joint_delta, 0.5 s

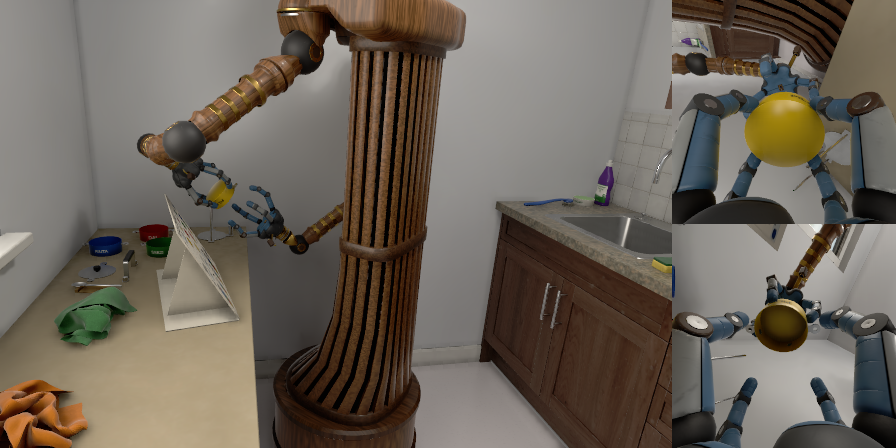R joints -72 -8 16 63 4 73 21, 409 168 969, 49 63 61, -4 -68 73, 135, tips 0 -77 179, 78 0 179, 0 77 179, -77 0 179. L joints 81 58 -105 103 108 -86 -52, 457 248 1030, -36 -70 -61, -40 71 -58, 102, tips 0 61 179, 61 0 178, 0 -60 178, -61 0 178. Torso joints 540. Base. Camera -817 1411 1447, 52 -80 -30, -83 -55 5

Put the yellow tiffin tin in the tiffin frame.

R502510503489494511505501t500500500i500500500m500500500r500500500 L540457476461549492511485t500485497i479501495m500521495r522501495 B500500500
